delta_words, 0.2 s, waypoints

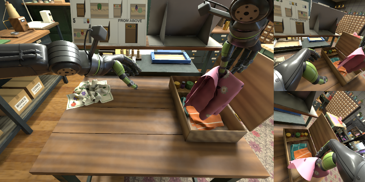R 293 214 373, 0 100 0, 76 0 65, 0, tips 12 33 123, 21 46 124, 7 48 126, -13 47 122, -28 49 109. L -1 248 368, 74 68 -4, -12 7 -99, 70, tips 15 -4 124, 21 -89 125, 4 -89 125, -13 -90 122, -27 -88 109. Base. Head 0 40. Camera 539, 1 65 76, 100 -1 0

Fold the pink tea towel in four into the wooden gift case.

R left 7 up 1 away 3 cw 1t506527489i498485493m498490494r500500500l500500500 L right 41 up 14 near 4 tipnear 1 ccw 4 tipright 5t500500500i500500500m500501500r500500500l499496498 B500500500
